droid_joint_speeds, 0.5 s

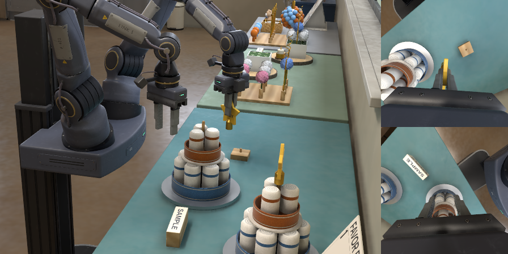R joints 20 0 22 118 -23 63 -46, 339 -260 240, 0 0 -100, -85 53 -1, 49. L joints -30 40 -3 87 -18 64 -1, 476 24 206, 0 1 -100, 61 79 1, 8. Torso joints 515. Base. Camera 679 -1606 781, -19 91 -36, 98 21 3

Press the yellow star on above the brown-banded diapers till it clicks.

[0.19, -0.29, -0.28, 0.13, 0.09, -0.03, -0.53, 0.55, -0.12, 0.04, 0.22, -0.21, -0.05, 0.25, -0.44, 1.00, 0.000, 0.000, 0.000, 0.000]
